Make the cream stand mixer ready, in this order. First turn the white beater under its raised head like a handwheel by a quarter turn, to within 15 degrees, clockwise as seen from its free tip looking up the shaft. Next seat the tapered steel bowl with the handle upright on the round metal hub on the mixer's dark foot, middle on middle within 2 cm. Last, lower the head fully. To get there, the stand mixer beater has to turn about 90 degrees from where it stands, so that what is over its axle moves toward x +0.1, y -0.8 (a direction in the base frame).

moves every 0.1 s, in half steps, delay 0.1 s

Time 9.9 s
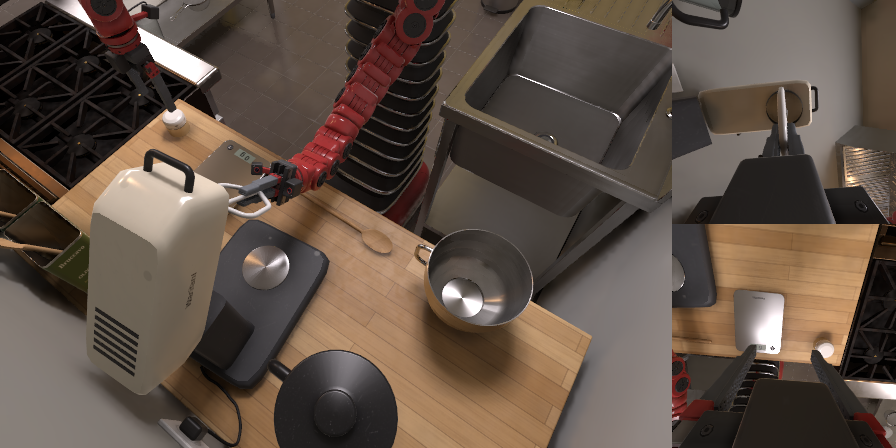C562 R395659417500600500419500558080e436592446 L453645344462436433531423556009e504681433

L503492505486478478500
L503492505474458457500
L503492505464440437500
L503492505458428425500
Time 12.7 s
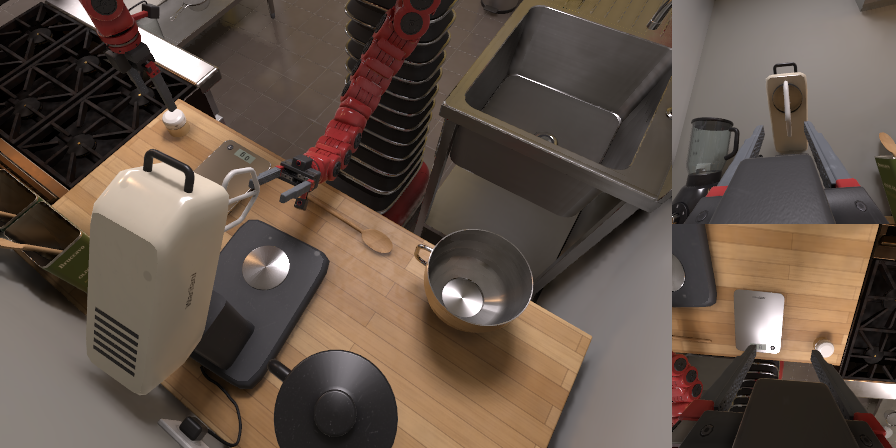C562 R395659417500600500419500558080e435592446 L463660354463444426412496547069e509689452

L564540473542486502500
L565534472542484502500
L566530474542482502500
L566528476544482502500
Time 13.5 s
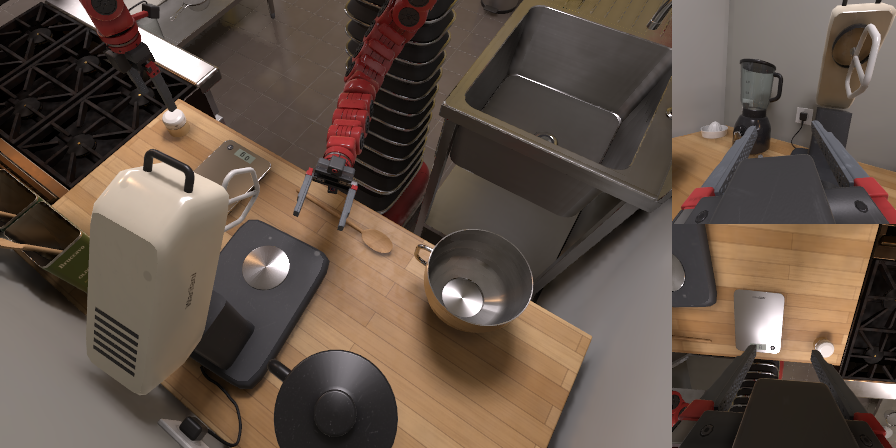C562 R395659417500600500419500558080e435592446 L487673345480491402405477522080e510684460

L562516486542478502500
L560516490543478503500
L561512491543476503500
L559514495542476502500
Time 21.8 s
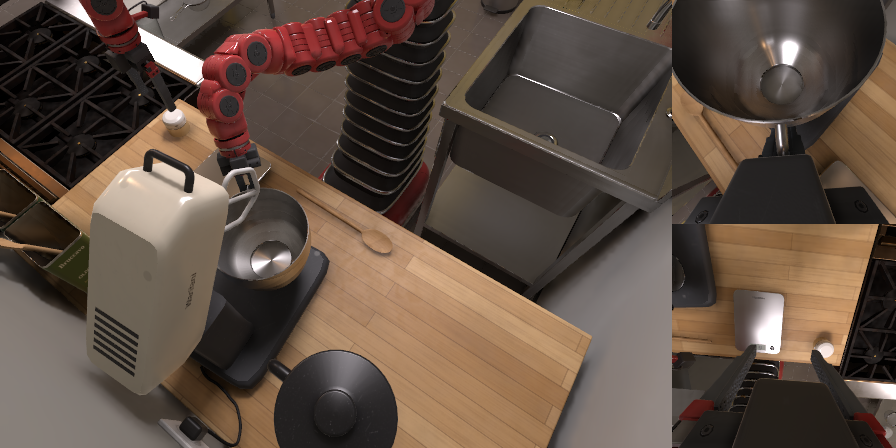C562 R395659417500600500419500558080e436592446 L446693364514587453404501473010e473639431

L496524498e506506487
L503514498
L503502498
L501500502497500499500
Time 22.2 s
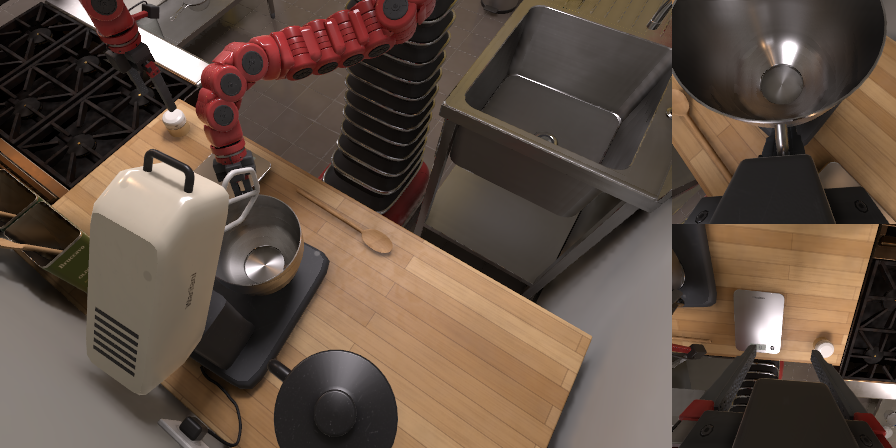C562 R395659417500600500419500558080e436592446 L444697363513587452404500473010e473638428

hold
hold
hold
L503500501500500500518
hold
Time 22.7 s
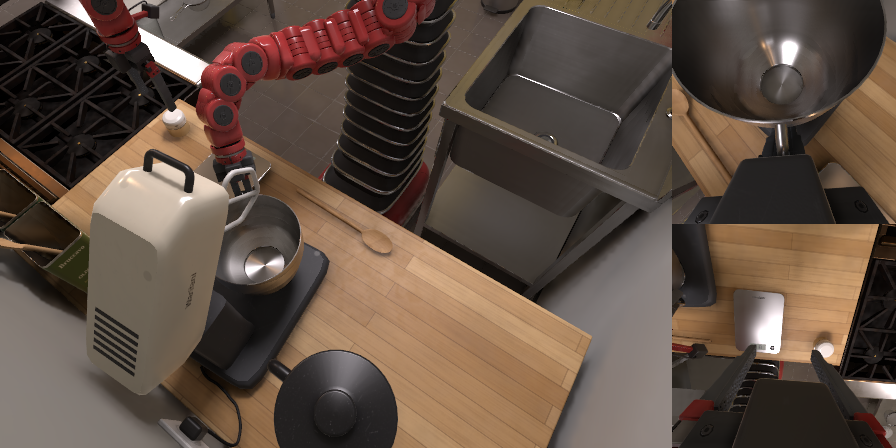C562 R395659417500600500419500558080e436592446 L444697363513587452404500473010e473639428

hold
hold
L502490506500500500505
L499480513
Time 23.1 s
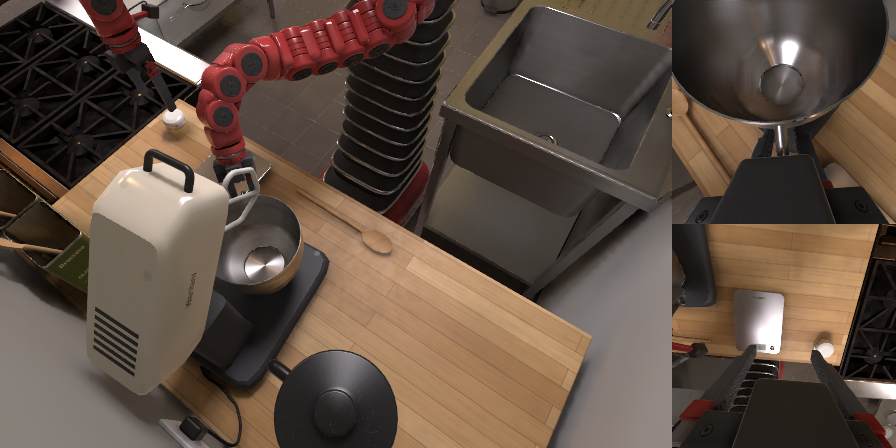C562 R395659417500600500419500558080e435592446 L444698363514587452404500473028e473639428

L496460524500500500512
L492438536
L488420544501500502511
L485410543503498505500e476458525
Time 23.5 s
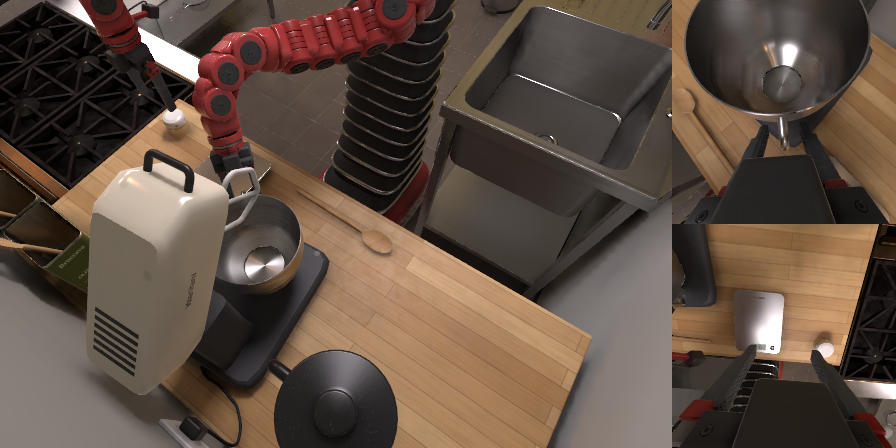C562 R395659417500600500419500558080e435592446 L443691367513587452404500473045e472636431

L480414528507494514500
L477430505514492525500
L471436485514490532500
L468432476511488536500
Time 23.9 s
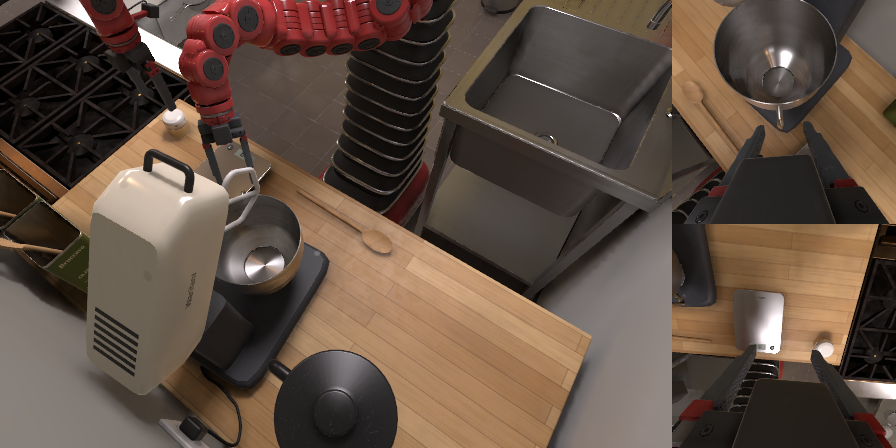C562 R395659417500600500419500558080e435592446 L438675371504590458405490469056e471626431

L465424475508486538500
L460414476503486538500e517456456
L462402475499486539500e518454462
L466392474496486538500e524450468
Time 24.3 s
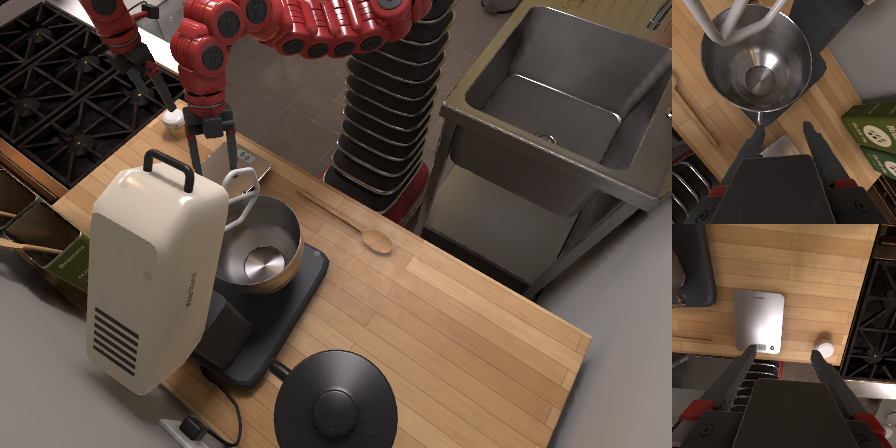C562 R395659417500600500419500558080e436592446 L432662367488591461412472461056e472620425

L478386476493486538500e526450474
L485380481492486536500e520452482
L497378485493486533500e515456490
L507378486492486532500e513458491
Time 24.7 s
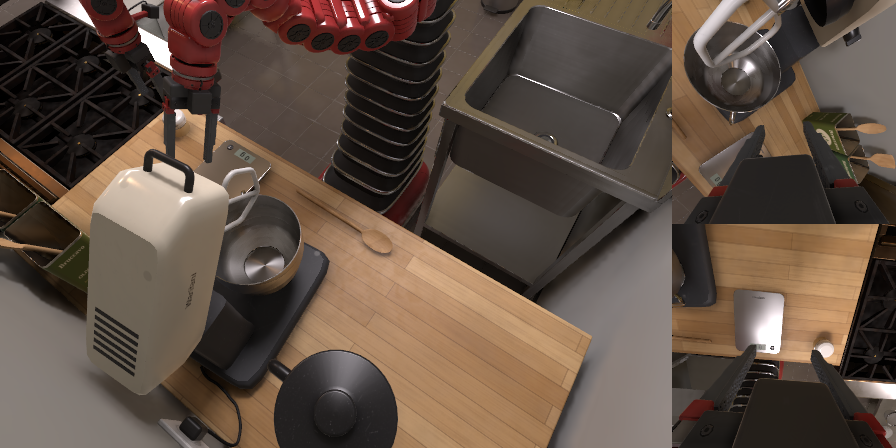C562 R395659417500600500419500558080e435592446 L427638362468584456428448454056e477608421

L520382482491484530500
L530382476490484528500
L543390467490484525500
L553398456489484524500e537464469
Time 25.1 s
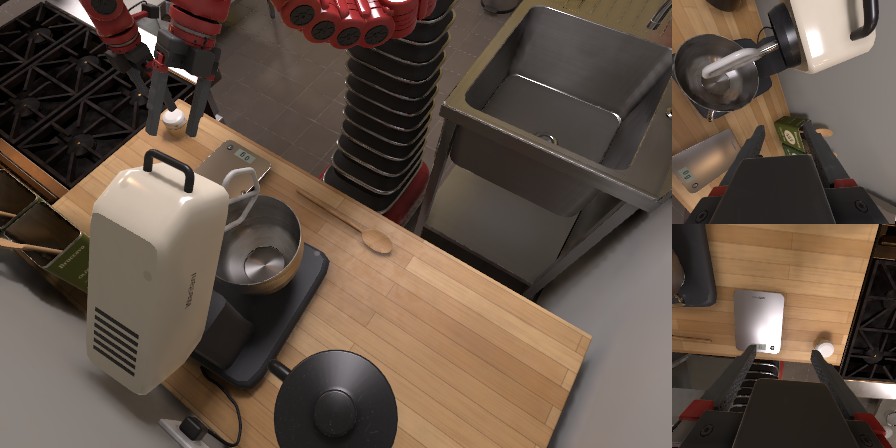C562 R395659417500600500419500558080e435592446 L429619358458575448442434451056e479603420

L559408447491484523500e550468460
L564418437493482522500e557470448
L564426437491482520500e559472447
L558436443492484517500e556476454
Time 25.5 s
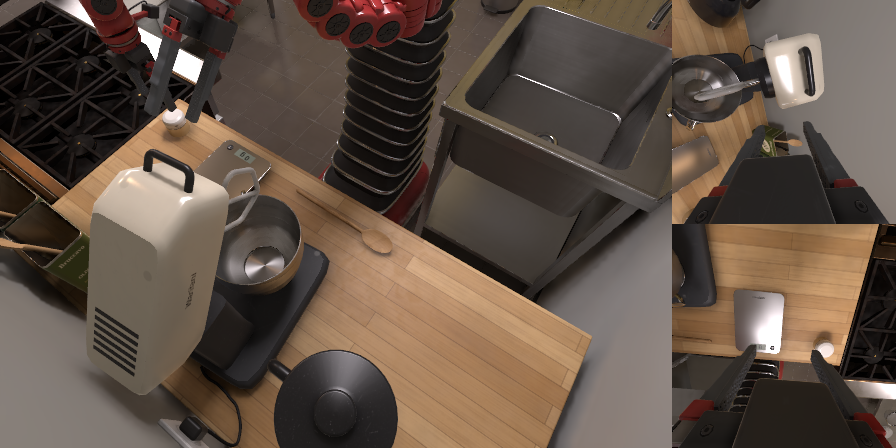C562 R395659417500600500419500558080e435592446 L441599346454564438461423450056e490594411

L545450456494488513500e550480463
L533462469497492509500e538484470
L520476482497496507500e526490478
L510486493
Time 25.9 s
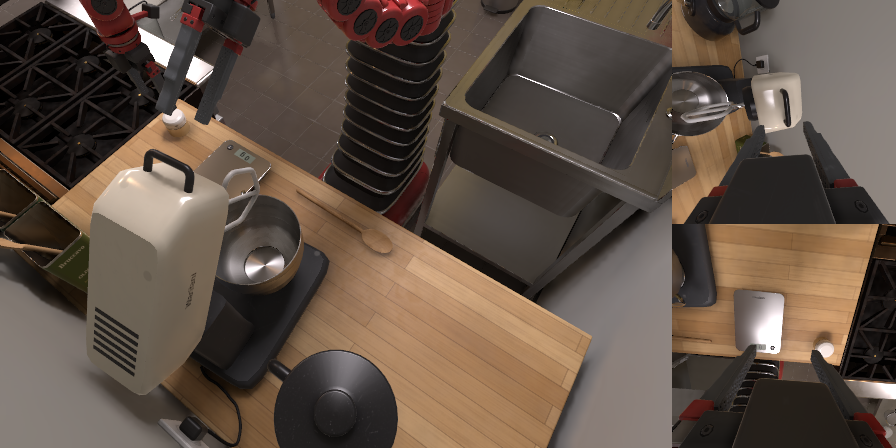C562 R395659417500600500419500558080e435592446 L449590338454558433470419450056e498591406

hold
hold
hold
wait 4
L496504498500500500497
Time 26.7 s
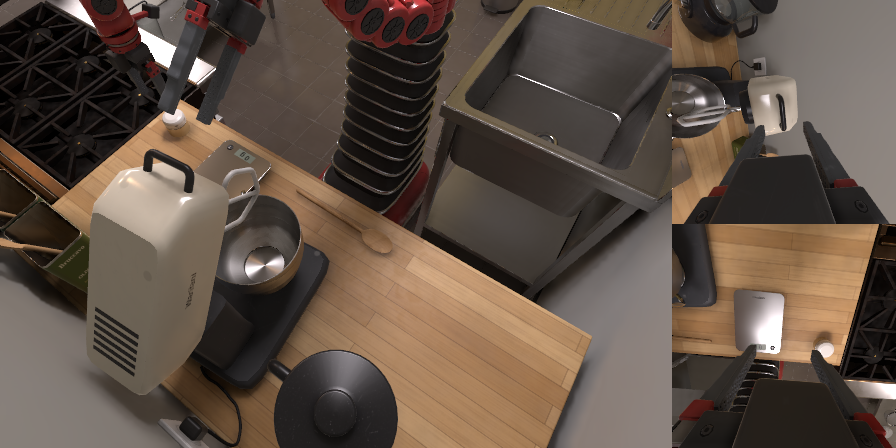C562 R395659417500600500419500558080e436592446 L450590337454557433471418450056e498591405

L491510489500500500491
L482522476
L475530466498500501490
L473532463
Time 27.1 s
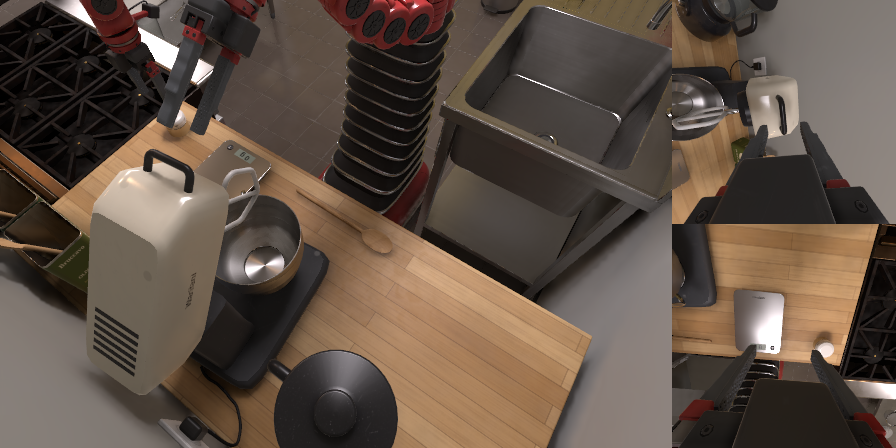C562 R395659417500600500419500558080e435592446 L448593334454558433471419450042e498591404

L475528469
L480520477
L488514486
L494504494
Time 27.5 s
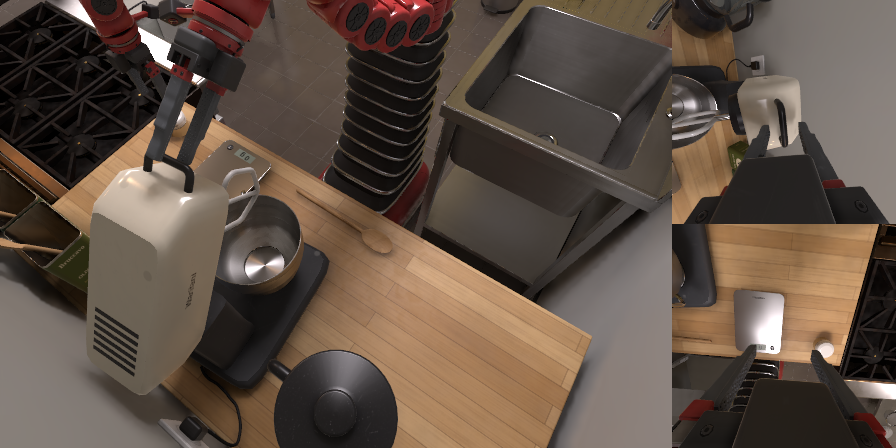C562 R395659417500600500419500558080e436592446 L443599327454558433471418450042e498594400

hold
hold
L499498503500500500460
L499498503500500500460
L499498503500500500460
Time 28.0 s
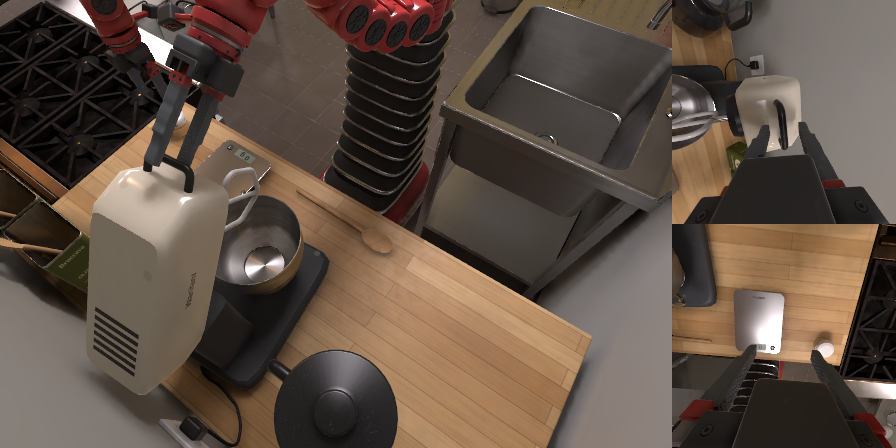C562 R395659417500600500419500558080e436592446 L443599326454557432472418450042e497595399

L501496504500500500460
hold
hold
L501496504498500501500
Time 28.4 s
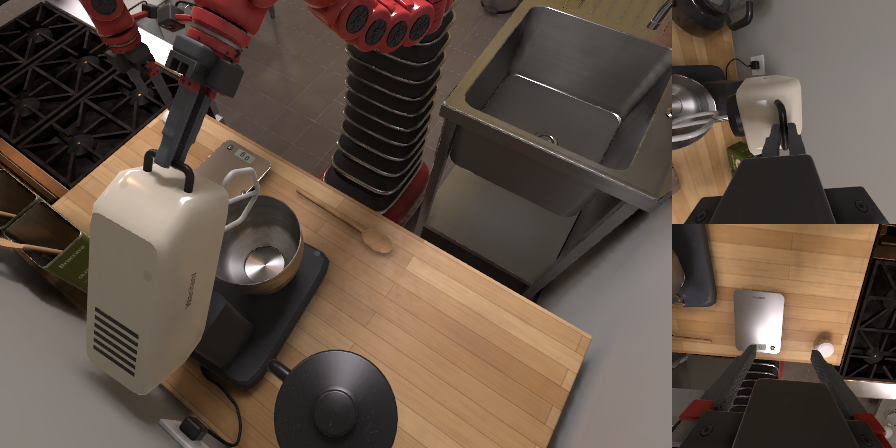C562 R395659417500600500419500558080e436592446 L443599327454558433471418450011e497595399

L505502511495500503500
L510510522490500507500
L515518538483500511500
L524528551480500510500e448586596
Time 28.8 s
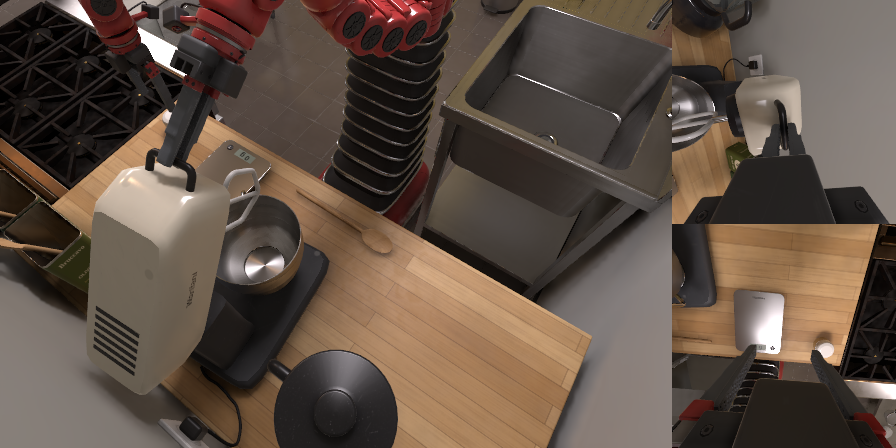C562 R395659416500600500419500558080e436592446 L444600328451552430474415455011e494603407

L527538559480498510500e438584610
L529548562477498513500e442584616
L529558562475498514500
L529570562474498515500
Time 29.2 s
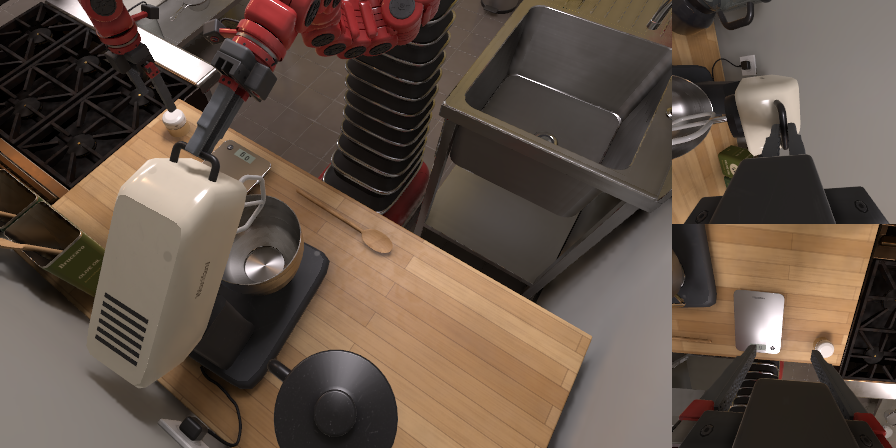C562 R395659417500600500419500558080e436592446 L449607337447538424481407467011e486616425

L528576561472498516500
L525582557470500517500e526648574
L522586552470502517500e548662559
L519588547470502517500e563656557
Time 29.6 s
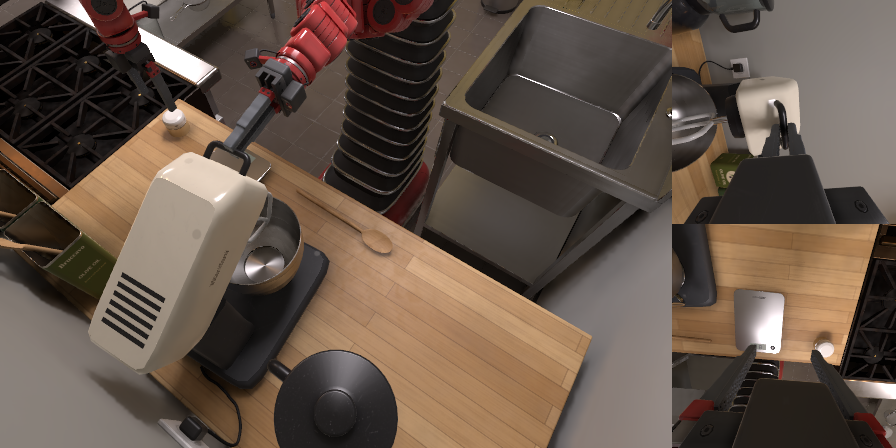C562 R395659417500600500419500558080e436592446 L456622349445510417494401492011e488645450

L518590543472502516500e574642555
L514586536475502514500e582636535
L510578530480504513500
L506568524483504511500
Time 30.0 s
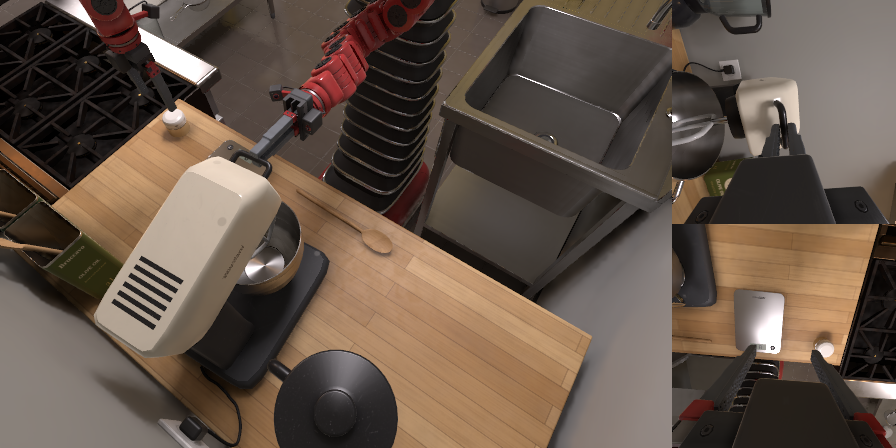C562 R395659417500600500419500558080e435592446 L460638357446486417506401512011e503672459

L503558519487504509500
L500548514492504505500
L499538513493504504500
L497526509495504503500
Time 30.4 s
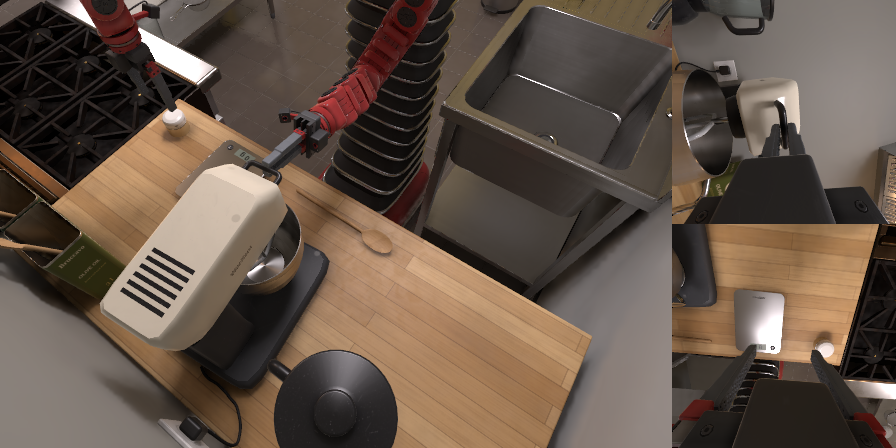C562 R395659417500600500419500558080e435592446 L462648359447475419512403522011e517685458

L495516508496504501500
L496506505498504501500
hold
hold
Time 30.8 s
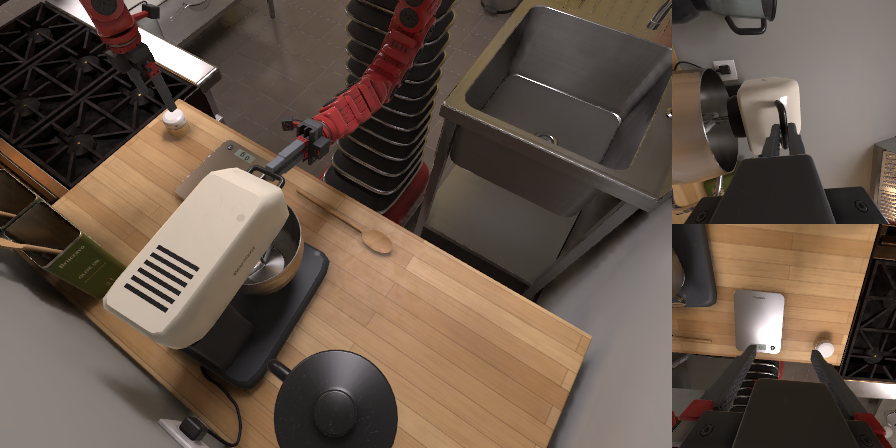C562 R395659417500600500419500558080e435592446 L462651360448472420514404525011e521687456

hold
L495500503500502500517
hold
hold
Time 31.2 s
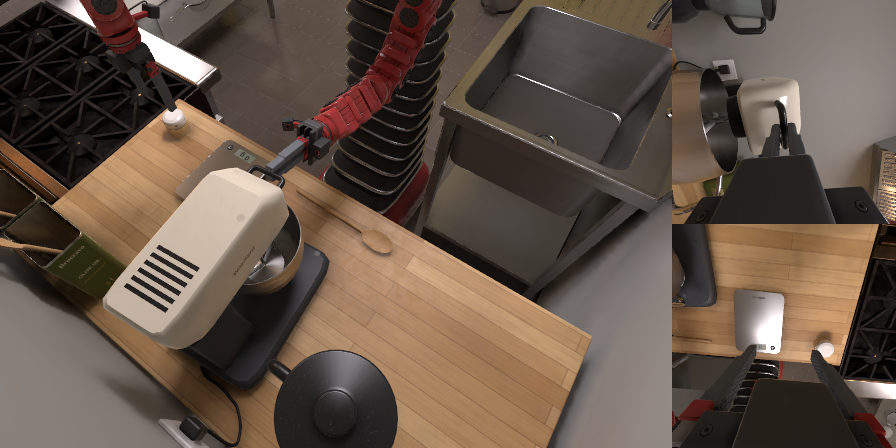C562 R395659417500600500419500558080e435592446 L462651360447471420514404525011e521687456

L495500503
hold
hold
L504498507500502500507
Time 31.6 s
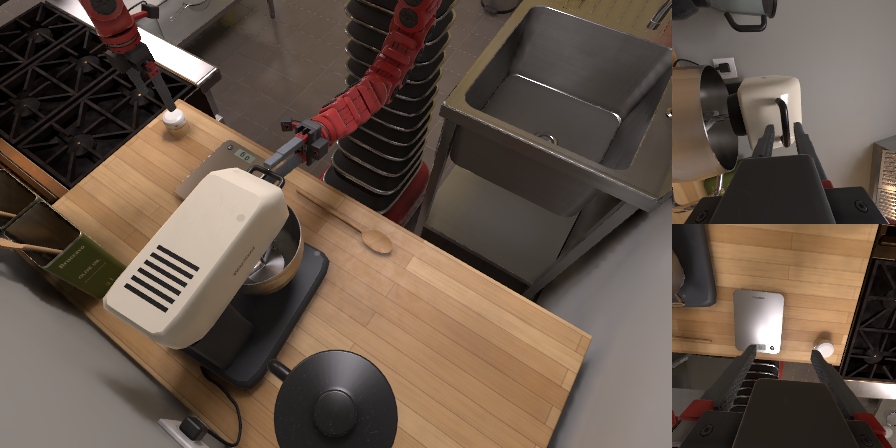C562 R395659417500600500419500558080e435592446 L461651360447472420514404525028e522687456

L510500515
L520504530500500500519
L533508550
L541510564500500500524
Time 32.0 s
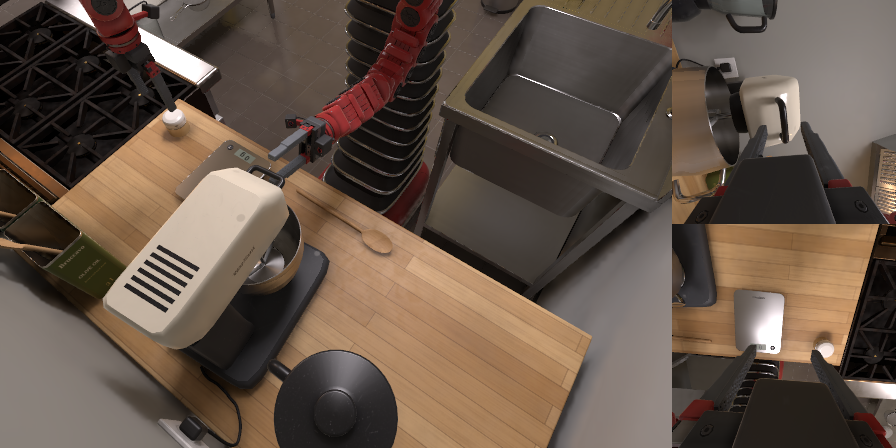C562 R395659417500600500419500558080e435592446 L464652363446472420514404524054e524687458

L546510570
L540510565498500501512
L530508550
L518504531
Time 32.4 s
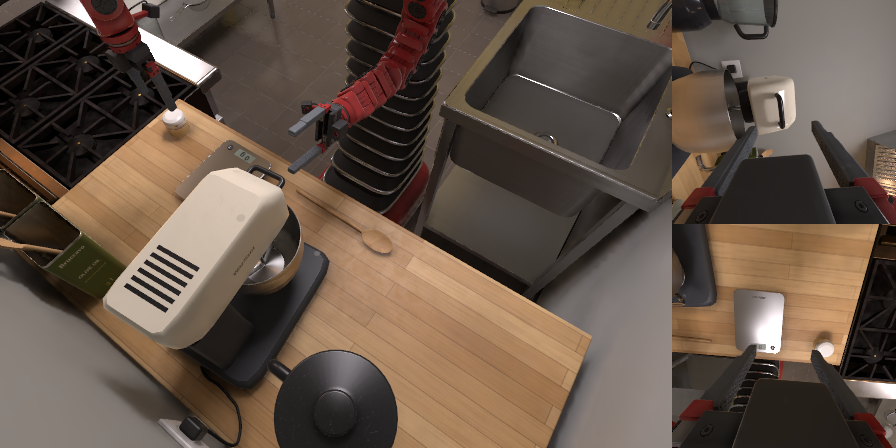C562 R395659417500600500419500558080e435592446 L472654376447473420513404524080e532689470

hold
hold
L499498503
hold
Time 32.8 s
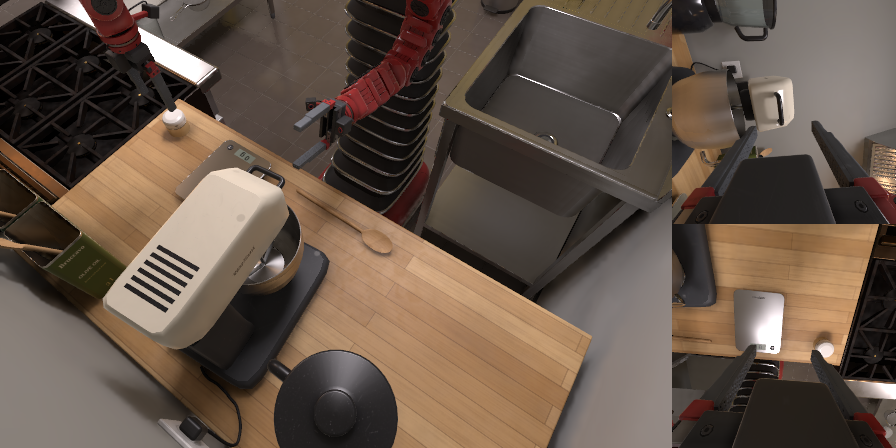C562 R395659417500600500419500558080e435592446 L474655378447472420514404525080e536689473

hold
hold
hold
hold
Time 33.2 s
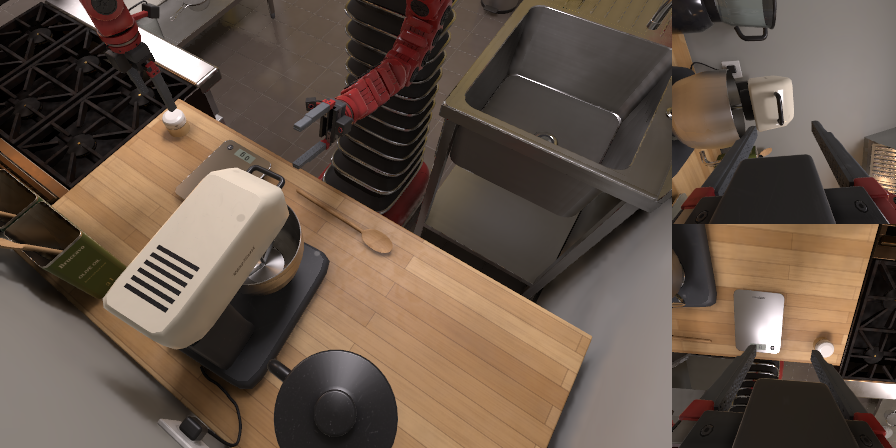C562 R395659417500600500419500558080e435592446 L474655378447472420514404525080e536689473

hold
hold
hold
hold
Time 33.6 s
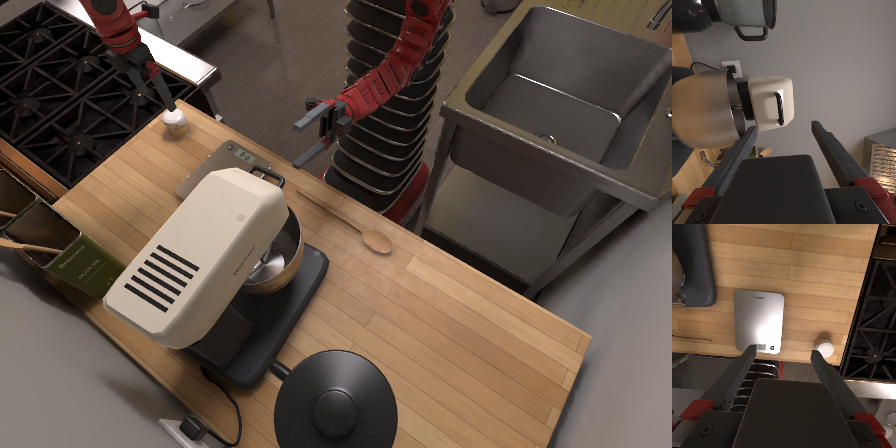C562 R395659417500600500419500558080e435592446 L474655378447472420514404525080e536689473

done
